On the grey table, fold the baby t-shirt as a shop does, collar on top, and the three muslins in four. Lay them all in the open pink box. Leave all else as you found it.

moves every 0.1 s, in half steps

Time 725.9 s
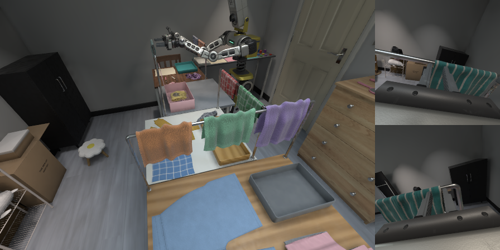C539 R416574664404500471471504595026e532610674 L428574611400500491491495599026e548601596

R474500494 L474500498
R474500494 L472500497
R480500495 L480500499
R488500496 L489500499
R490500497 L491500500
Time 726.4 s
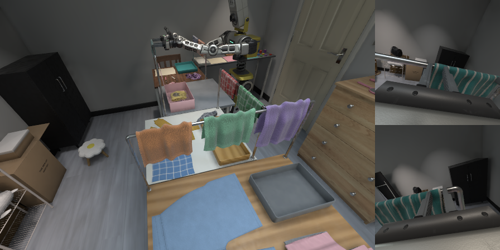C539 R412574663404500471471505596026e529605677 L424574611400500491491495599026e547590599

hold
L494500499500502500500
R493500496
hold
hold
R496500496499498502497 L493500501500502500497
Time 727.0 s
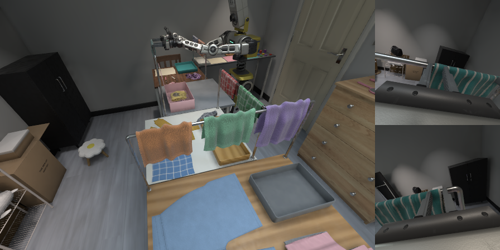C539 R412574663404500471471505596026e529605676 L424574611400500491491494599026e547589600

R498500495 L492500503500502500496
R499500493500498500500 L490500506
R498502495500498500497 L491500509499504502497
R495504497 L491500509
R495506497500500500497 L489500512499504502497
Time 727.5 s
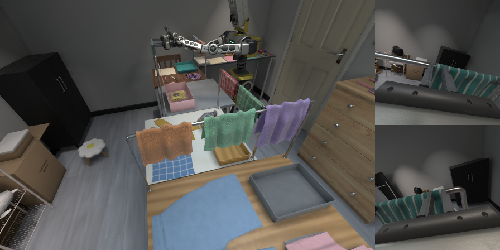C539 R412574661405500470470505595020e529605676 L424574610401501489489494599021e547587600

L490500515
R494506499499500497497 L489500517
R494506499 L488500519
R494506499500500500497 L489500521
hold
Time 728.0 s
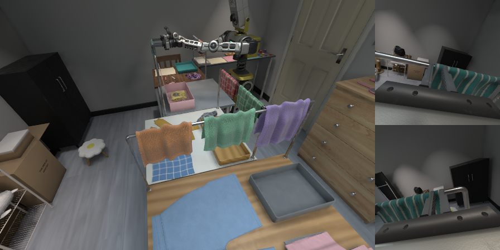C539 R413573660405500470470505595011e530605675 L424574610401501487487494599021e548583602

R492508503500500500497
hold
R491506504499500497497
hold
hold
